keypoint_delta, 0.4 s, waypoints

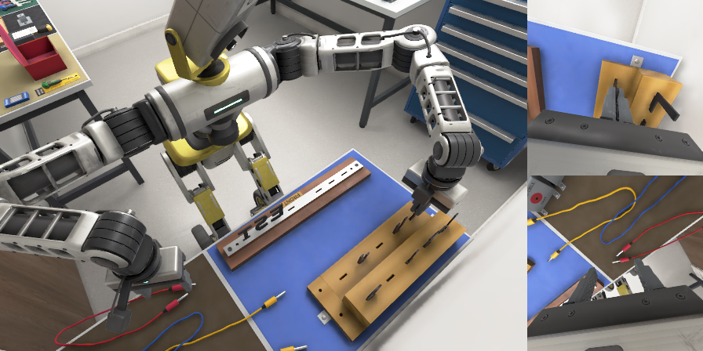R -223 561 172, 0 100 0, -99 0 -14, 66. L 322 640 368, 0 100 0, 60 0 -80, 2. Base. Camera 1439, -6 79 60, 100 7 0

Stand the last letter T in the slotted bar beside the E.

R500500500500500499499500500 L448463502497501503502501496 B500500500
